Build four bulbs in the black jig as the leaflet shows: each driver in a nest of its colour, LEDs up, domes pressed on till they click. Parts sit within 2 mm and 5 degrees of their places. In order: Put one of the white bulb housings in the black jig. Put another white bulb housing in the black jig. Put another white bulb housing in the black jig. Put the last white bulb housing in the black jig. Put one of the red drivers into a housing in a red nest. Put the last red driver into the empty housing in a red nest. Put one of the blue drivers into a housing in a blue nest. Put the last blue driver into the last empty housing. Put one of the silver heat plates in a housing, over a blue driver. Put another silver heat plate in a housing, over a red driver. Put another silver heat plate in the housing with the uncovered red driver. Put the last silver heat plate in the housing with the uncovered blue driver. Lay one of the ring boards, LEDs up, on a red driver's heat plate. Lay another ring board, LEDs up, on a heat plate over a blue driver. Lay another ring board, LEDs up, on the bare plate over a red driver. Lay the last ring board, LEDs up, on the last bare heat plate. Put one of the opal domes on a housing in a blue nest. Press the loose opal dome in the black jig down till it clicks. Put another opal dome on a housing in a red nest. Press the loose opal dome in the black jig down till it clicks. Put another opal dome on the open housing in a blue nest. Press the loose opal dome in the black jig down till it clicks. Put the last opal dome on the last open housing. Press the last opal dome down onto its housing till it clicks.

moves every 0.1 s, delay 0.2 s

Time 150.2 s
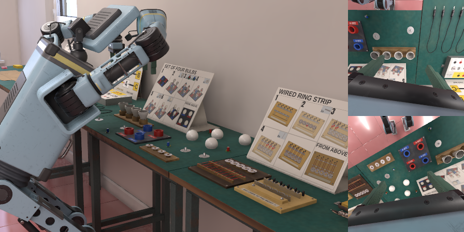C514 R474574756501600500467501594110e480538681 L428586852500600500466500594110e352543854

hold
B500500505
B502500519
B503500536
B504499551
B505499559
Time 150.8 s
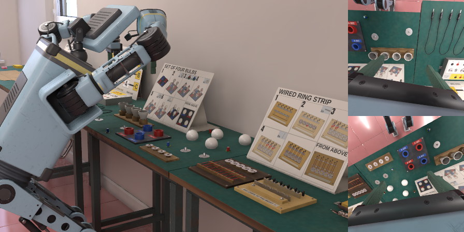C514 R473574760501600500464501593110e481538684 L423586854500600500463500593110e349543853

B506499561
B505500557
B504500546
B503500531
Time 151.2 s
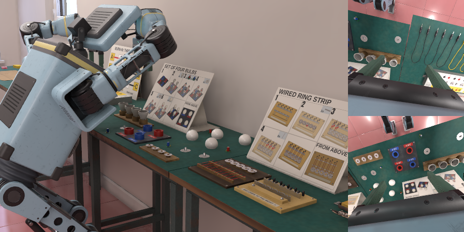C514 R466574778501600500447501585110e487538704 L400586861500600500447500585110e328543848

B501500513
hold
hold
hold
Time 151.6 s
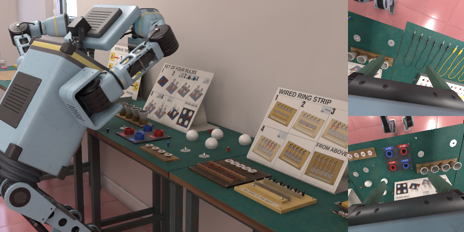C514 R462574785501600500441501581110e489538716 L390586863500600500440500580110e316543843

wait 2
L499500501
L497501502500499499500
L495503505499497499500
L492505508499496498500
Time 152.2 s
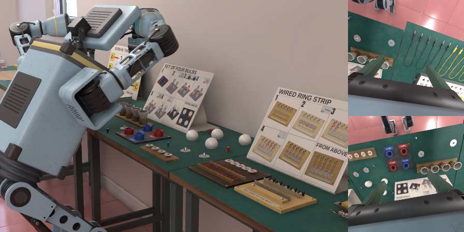C514 R462574785501600500441501581110e489538715 L390586863500600500440500580110e317543843

L490507510499495497500
L489510512498495497500e489516502
L488513513497494497500e489518502
L488516514497493496500e489524504
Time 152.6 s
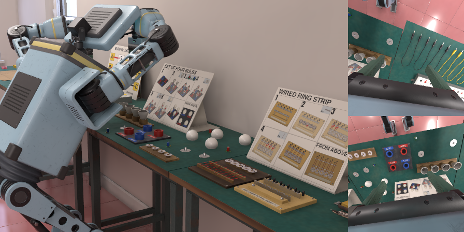C514 R462574785501600500441501581110e489538715 L387588867503600499436503577110e313548844

L489519513496493496500
L491523513496494497500
L495526512495495497500e496534508
L501529509495496497500e500538510
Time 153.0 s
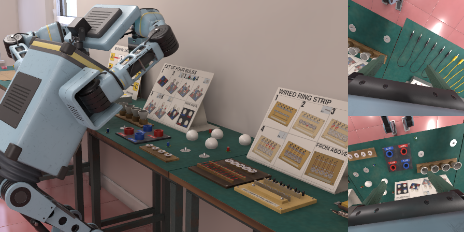C514 R462574785501600500441501581110e489538715 L381595872509599494429511569110e308559846

L507531507495497497500e505538511
L512531505495498498500e510537513
L518531502495500499500e515537513
L525529499496502499500e522535514
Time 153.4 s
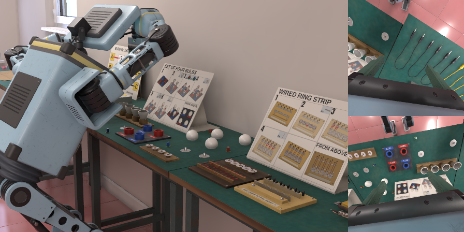C514 R462574785501600500441501581110e489538715 L382608877515598487425520564110e308575850

L531527496497503500500e528531514
L535522494498504501500e532523514
L538518492500506501500e535519513
L540514490502507502500e538516512
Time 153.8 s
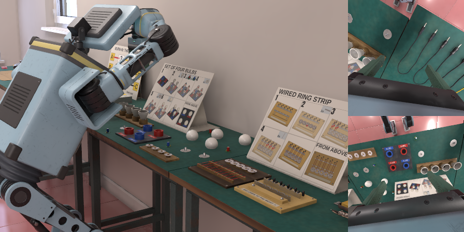C514 R462574785501600500441501581110e489538715 L392621876515597480427525564110e317590856

L540510489503507502500e538511510
L540506489504507502500e539505509
L537502489505507503500e537501507
L535499489506507503500e537496506
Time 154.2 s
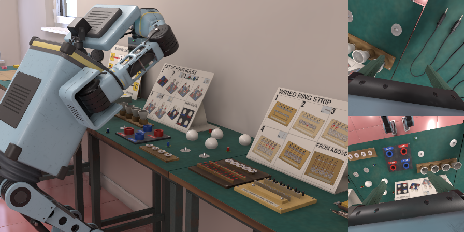C514 R462574785501600500441501581110e489538715 L410627872510597480433522571110e334598861

L531497489507506502500e532494504
L527496490507505502500e529494502
L523495492506505502500e526493501
L520495493506504502500e522491501
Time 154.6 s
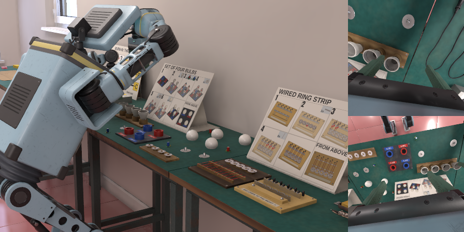C514 R462574785501600500441501581110e489538715 L425627867504599488440512579110e350596864

L516495495506503502500e517493500
L511496496504503501500e512493500
L507497497502502500500
L503499499
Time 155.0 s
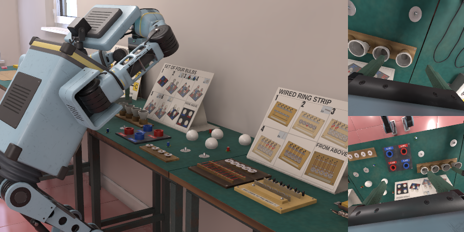C514 R462574785501600500441501581110e489538715 L434625864500600498445502584110e360593864

L501499500501500500500
hold
hold
hold
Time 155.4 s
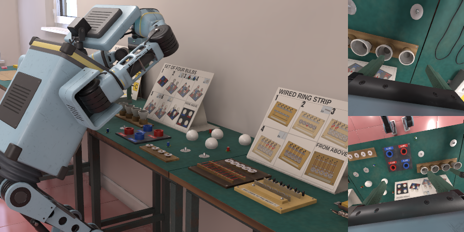C514 R462574785501600500441501581110e489538715 L436624863500600500446500584110e362592864

L500501500500500500460
L500501500500500500460
L500500500500500500460
hold
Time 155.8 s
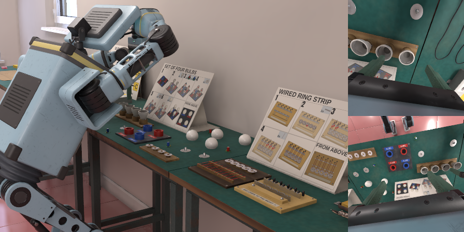C514 R462574785501600500441501581110e489538715 L436624863500600500446500584102e362592864

hold
hold
L500506500
L499518501e492498501
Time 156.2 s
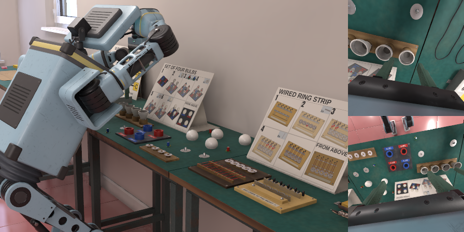C514 R462574785501600500441501581110e489538715 L436624863500600500446500584062e362592864

L498525501
L498521501
L500514500
L500508500
